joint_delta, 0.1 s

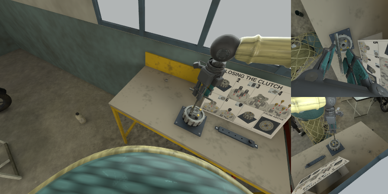R joints 122 54 63 130 -76 -79 -142, 555 -193 278, 1 -1 -100, 54 -84 1, 33. Torso joints 735. Base. Camera 127 10 728, 63 10 -77, 15 -99 0

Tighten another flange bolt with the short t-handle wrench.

R521493476498510512750467 B500500500
